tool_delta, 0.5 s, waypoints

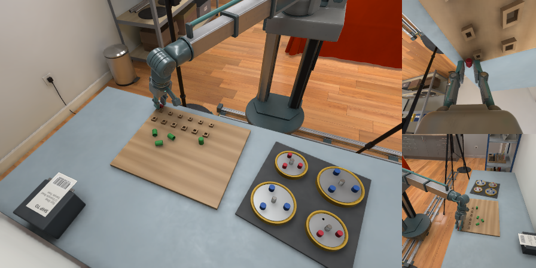R -208 603 705, -24 94 25, -71 0 -70, 20. Base. Camera 633, -5 75 66, 100 7 0

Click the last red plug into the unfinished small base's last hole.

R500500500500500500481 B500500500
